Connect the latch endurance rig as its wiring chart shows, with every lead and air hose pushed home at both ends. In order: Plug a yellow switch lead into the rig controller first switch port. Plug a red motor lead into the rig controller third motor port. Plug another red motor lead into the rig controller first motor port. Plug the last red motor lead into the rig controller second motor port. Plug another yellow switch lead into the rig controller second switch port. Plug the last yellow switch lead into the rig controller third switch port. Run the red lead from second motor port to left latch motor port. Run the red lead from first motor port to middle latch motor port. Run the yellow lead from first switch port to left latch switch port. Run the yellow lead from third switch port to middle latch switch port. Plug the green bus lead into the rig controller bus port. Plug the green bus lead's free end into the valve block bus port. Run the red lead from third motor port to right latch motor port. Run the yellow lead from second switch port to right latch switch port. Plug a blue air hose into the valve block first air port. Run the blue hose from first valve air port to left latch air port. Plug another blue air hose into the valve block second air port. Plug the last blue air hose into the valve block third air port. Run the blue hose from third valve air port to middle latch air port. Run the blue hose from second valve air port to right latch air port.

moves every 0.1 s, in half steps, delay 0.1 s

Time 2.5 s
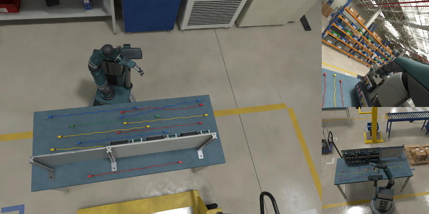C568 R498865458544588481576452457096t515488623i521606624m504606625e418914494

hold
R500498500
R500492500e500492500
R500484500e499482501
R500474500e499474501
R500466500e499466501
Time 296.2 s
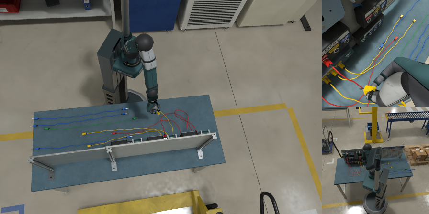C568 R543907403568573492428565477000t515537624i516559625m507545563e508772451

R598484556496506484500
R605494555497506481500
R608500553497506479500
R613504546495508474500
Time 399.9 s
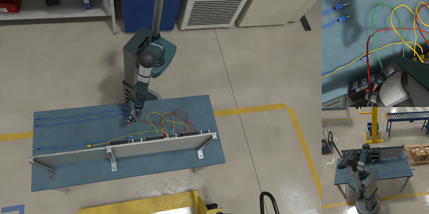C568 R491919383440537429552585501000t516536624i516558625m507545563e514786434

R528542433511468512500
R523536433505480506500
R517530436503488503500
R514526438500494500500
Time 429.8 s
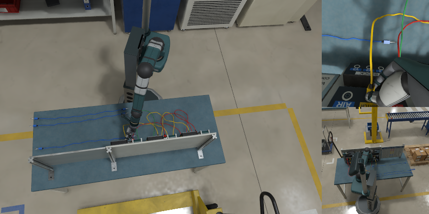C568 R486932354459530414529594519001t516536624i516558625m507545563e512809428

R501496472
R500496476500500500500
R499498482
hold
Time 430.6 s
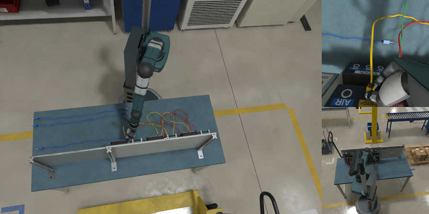C568 R487931352460532414529593521000t517537624i516559625m507545563e513809428

R499498499t499506497i502493497m500499506
Rt498493500i500505500m500497508
Rt498491500i500507500m500499509
Rt498491501i499507500m499500507
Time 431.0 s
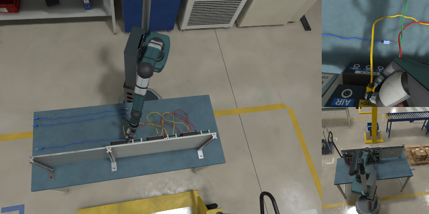C568 R487931352460532414529593522004t517533623i516562625m507543569e513808428

Rt499495501i499504500m499501506
Rt499499500i499501500
Ri500499500
Rm500501501
Rt500500501
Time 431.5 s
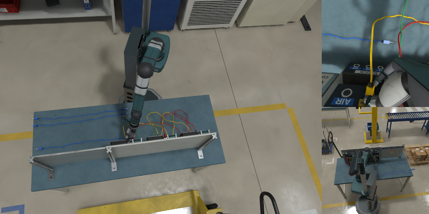C568 R487931352460532414529593521012t515528624i516566625m506544576e513808428

Rm500501500
hold
R501500504t499499500m500500499
R509492527
R519482553499502499500t500505500i500497500m500500499
R530466571496508493500m500500499
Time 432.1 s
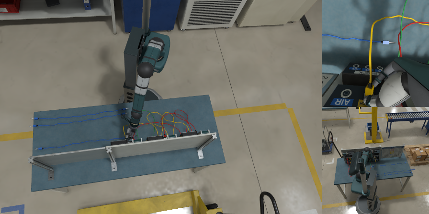C568 R487931354460532414529593521012t515528625i516566625m506544575e513807429

R541454574495516486500t500506500i500491501
R557458559491526476500t500506499i500496500
R573468541489532467500t500505500i501494500
R585480525489534461500t500504499i501495498m500500499
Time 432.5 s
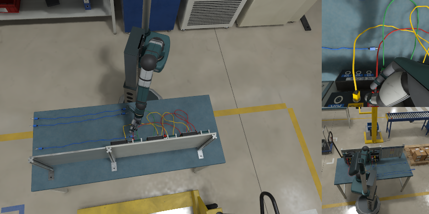C568 R496922368454533417541590513002t515534625i516559626m506544575e518795436

R593488515490534460500t501511496i502487496m500500497
R596494512492532459500t500505498i500495498m500500499
R597496511490532457500t501510497i501491497m500500498
R599498510493532457500t500503499i500498499m500500497
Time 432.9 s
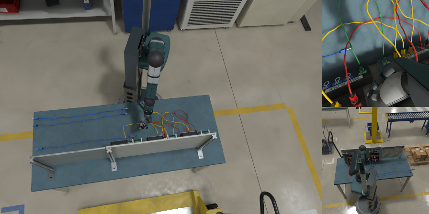C568 R514920373445541427565575494000t516541623i517552624m506544573e527790438

R597498508496530457500t500499501i500501501
R590498507497528459500t500498501i500503501m500500503
R579498506499524463500t501500500i500501500m500500502
R551498505498514477500t500498501i499502501m500500503
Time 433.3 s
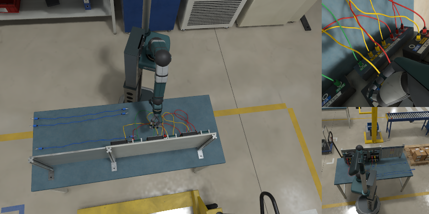C568 R533920375445556438582552474000t515540624i517554625m506544571e536789440

hold
R506500500500500497500
Rm500500501
hold
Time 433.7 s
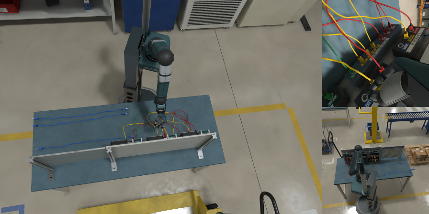C568 R539920376447561441584543468000t515538625i516556626m506544574e539789440

hold
R500500500500500500500
B498500502
B491500506
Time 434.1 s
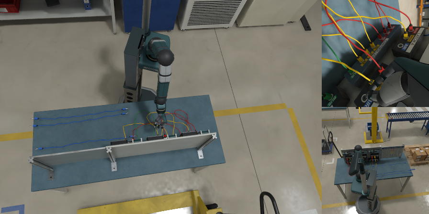C568 R539920376447561441584543468000t515538625i516556626m506544574e539789440

B482500513
B472499521
R497498503 B462499528
B453499533
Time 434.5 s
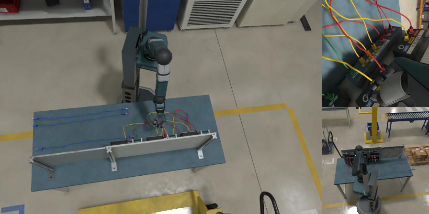C568 R537920378449561439585543471000t515538625i516556626m506544574e535789442

B447498537
B441498544
B436497546
B432497549
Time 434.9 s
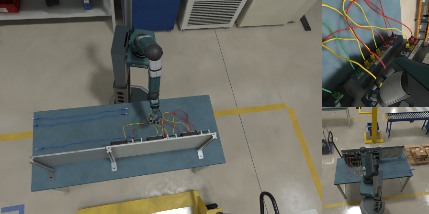C568 R530920385456561434588543481000t515538625i516556626m506544574e521789448

B430497551
B429497551
B430497551
B432497550
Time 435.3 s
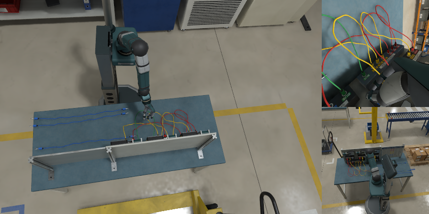C568 R518920392466561428590543494000t515538625i516556626m506544574e500789454

B435497547
B441497543
B447498538
B454498532
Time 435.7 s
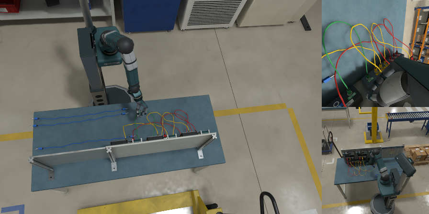C568 R507920398477561424590543507000t515538625i516556626m506544574e480789456

B462499526
B472499520
B482499513
R503500500 B491499506
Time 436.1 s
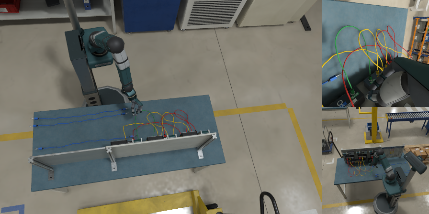C568 R499920400483561423589543515000t515538625i516556626m506544574e468789456

B493499495
B485500482
B471500467
R490500495 B459501452
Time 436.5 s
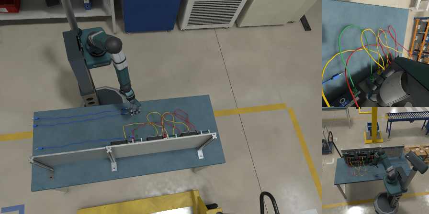C568 R495920398482561423589543514000t515538625i516556626m506544574e463789454

B449502438
B442504428
R501498501 B437504424
B435505423
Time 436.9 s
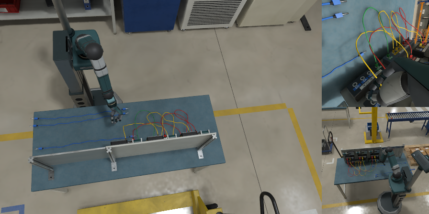C568 R456920381470561427590543499000t515538625i516556626m506544574e435789441

B436505425
R499500501 B441504431
B449503441
B458503451
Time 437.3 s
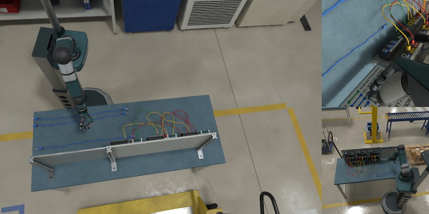C568 R403920369455561435588543480000t515538625i516556626m506544574e396789433

R504500502 B470502465
B484501483
R506500500
hold
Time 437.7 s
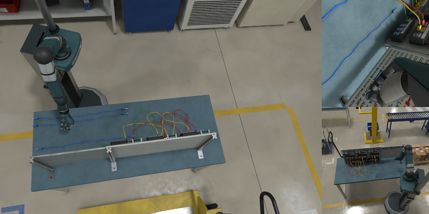C568 R376920367448561440585543470000t515538625i516556626m506544574e376789431

hold
hold
hold
hold
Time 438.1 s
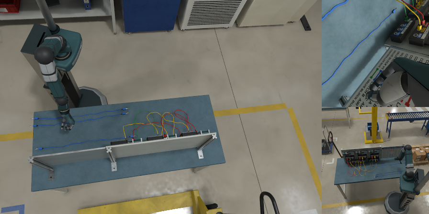C568 R377920367448561440585543470000t515538625i516556626m506544574e376789431

hold
R531516501502510485500
R561534501503522468500
R581546499504528461500
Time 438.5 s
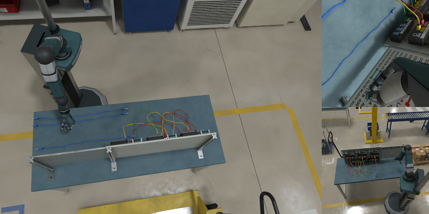C568 R380921368449563442586540468000t515538625i516556626m506544574e377790431

R586548499505530458500
R589548502506532456500
R589548502508532455500
R589548502510532455500
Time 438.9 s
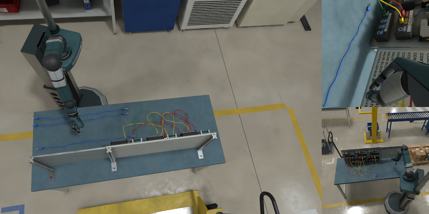C568 R397932368459579455585515450000t515538625i516556626m506544574e386798426

R589548502510530455500
R586546502512530457500
R585546504512530457500
R585548504513530455500
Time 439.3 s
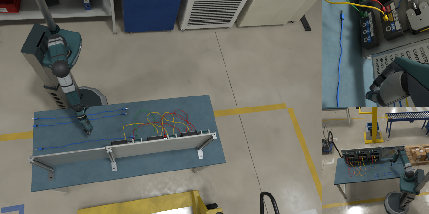C568 R415942368478592469573494432000t515538625i516556626m506544574e395808422

R583550502515530457500
R581548502515530457500
R581548502517530457500
R580548505517530457500
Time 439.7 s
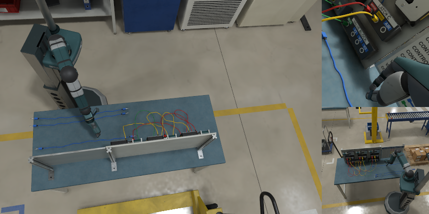C568 R433953369503598481552482416000t515538625i516556626m506544574e403821421

R579550503517530457500
R579548503519530458500
R579548503522528458500
R578542505522528458500
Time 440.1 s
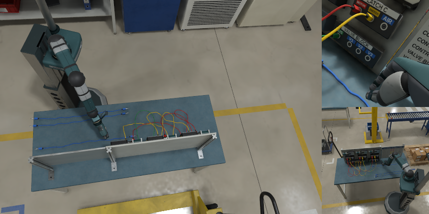C568 R451963369530595491526483405000t515538625i516556626m506544574e411835422

R578536507522528458500
R573526509521526461500
R565518508520522465500
R539510504512514478500
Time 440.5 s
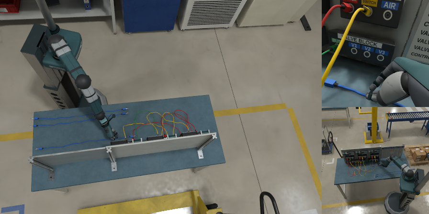C568 R468971371555583497503495400000t515538625i516556626m506544574e417847425

hold
R500498500
hold
hold
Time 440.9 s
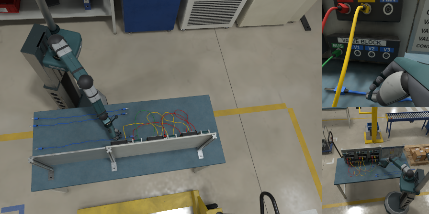C568 R473972371563578498497500400000t515538625i516556626m506544574e419851426

hold
R525502501500496500500t500492500i499508500
R551506502500492500500
R562508503500490500500
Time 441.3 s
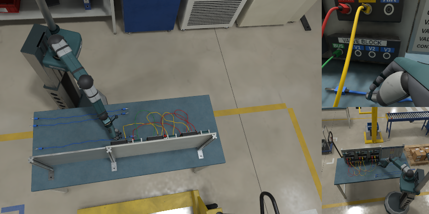C568 R475972371563578499498500400000t515536625i516557626m506544574e420851427

R562508505500490500500
R555510504500492500500
R549516503500494500500
R534522501500496500500
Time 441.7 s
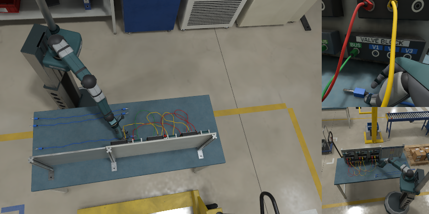C568 R488974372563578503504500400009t515530625i515563626m506544575e423857431

R518522502
R506514500
R500506500500500500500
hold
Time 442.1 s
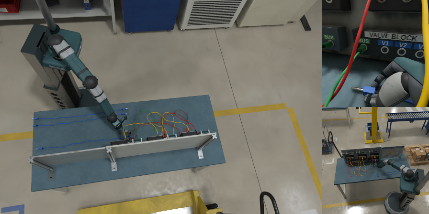C568 R493978373563578504506500400009t516530625i515563626m506544575e424864433

Rt499506500i500494500
hold
Rt499506500i501493500
Rt499502499i500497499
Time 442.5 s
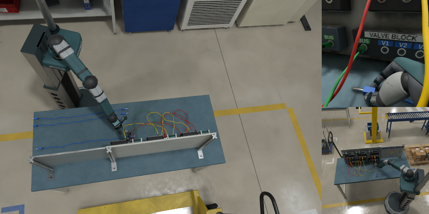C568 R493977373563578504506500400004t516533625i515560626m506544574e424864433

R500504500t500512495i502487495m500500498
Rt501523491i504478490m500500497
R500500500t502530487i505473487m500500497
R500480500m500500497
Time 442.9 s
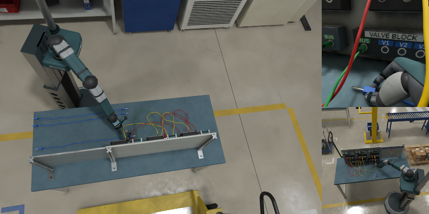C568 R493978373563578504506500400001t516534624i516557625m506544572e424864433

R499462499t502526489i505477489m500500497
R499468499t502521492i503480491m500500497
Rt501515495i502487495m500500497
Rt501513496i502488496m500500497
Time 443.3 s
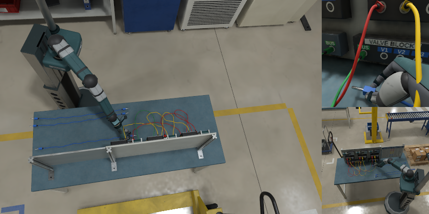C568 R493972372563578504506500400001t516535624i516558625m506544569e425858432

Rm500500497
Rm500500497
hold
R496500504503502497500t501515495i503485494m500500497
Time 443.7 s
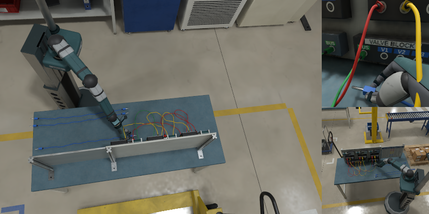C568 R493972372563578504506500400002t516535624i516558626m506544565e425858432

R481500512513514491500t501516495i503484494m500501498
R465500521528528483500
R456500526533534480500i502484494
R455498528534536477500t502517494
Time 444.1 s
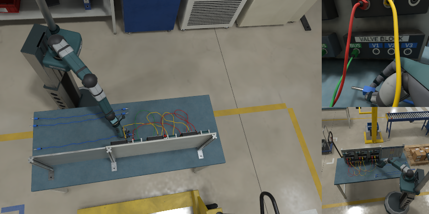C568 R488972376570572505493513401002t516535624i516558625m506545563e424855431

R455500531534536477500t502520492i503480492
R456500529534538477500t502524490i504477490
R456502529533538480500t502521492i504479491m500500499
R455502531533538480500t502523491i504477490
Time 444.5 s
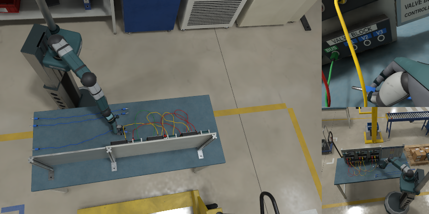C568 R479971382581558500472539412001t516535624i517558626m506545563e424849430

R456500529532538482500t502515495i501483494
R459496524531540480500i500483493
R462494518531540480500t503517494i501481492
R467492511531542480500t503516494i503483493
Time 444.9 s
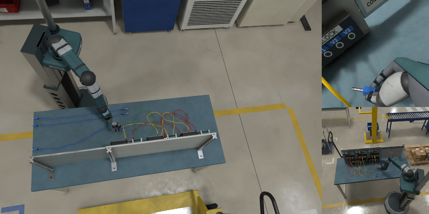C568 R470971387587547487457563435002t516535624i516558626m506545562e423845430

R472490502530542483500
R476486489529542484500i503484494
R484480474528544483500t503518494i503482493m500500501
R493474457526544484500t502516495i502484494
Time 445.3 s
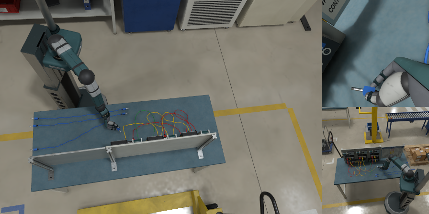C568 R465968386586540469451580465002t516535624i517558626m506545562e422840429

R507470442526544484500
R524470434525542485500t503516494
R551478440520532487500t503520493i503480492
R573488452514520492500t503518494i503482493m500500499
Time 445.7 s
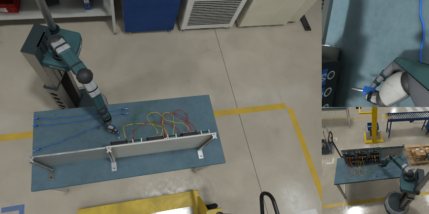C568 R467962373578537450455589496002t516535624i516558626m506545563e421835428

R582500468510506496500
R583504478t503521492i503478491
R576508482501496499500t504525490i504475489
R560508483t504528488i502471486m500500501
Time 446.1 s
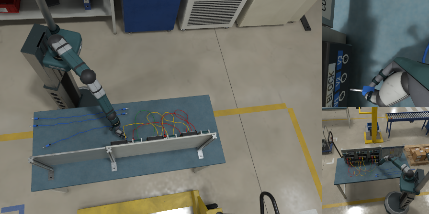C568 R485962366577538449458590503001t516535624i522558626m506545562e424842431

R534506490500498500500t506531485i500469482
Rt508534483i506466481
Rt507527488i505473487
Rt505520492i503480492m500500498
